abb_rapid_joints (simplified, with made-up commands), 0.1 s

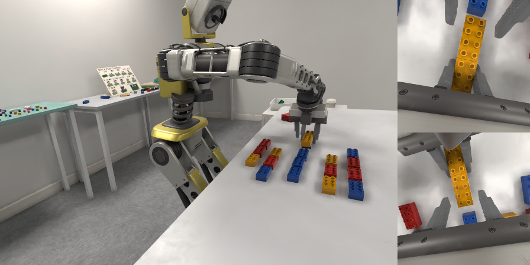R joints 91 19 -107 94 95 -54 -14, 436 30 62, 2 34 -94, 100 -7 0, 54. L joints 70 43 -89 96 94 -58 -46, 439 94 18, -3 -47 -88, -100 5 0, 31. Torso joints 339. Base. Camera 476 -887 373, -45 84 -31, 89 45 -7
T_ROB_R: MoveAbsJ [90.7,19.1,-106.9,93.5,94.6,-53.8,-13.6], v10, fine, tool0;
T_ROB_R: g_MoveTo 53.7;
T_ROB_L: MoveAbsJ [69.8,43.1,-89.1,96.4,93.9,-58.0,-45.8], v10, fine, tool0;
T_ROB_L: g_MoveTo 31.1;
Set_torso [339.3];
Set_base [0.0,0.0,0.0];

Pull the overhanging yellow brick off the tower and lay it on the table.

T_ROB_R: MoveAbsJ [90.6,18.6,-106.8,93.4,94.4,-53.7,-13.2], v40, fine, tool0;
T_ROB_L: MoveAbsJ [69.9,43.1,-89.1,96.6,93.8,-58.0,-45.6], v10, fine, tool0;
T_ROB_L: g_MoveTo 21.1;
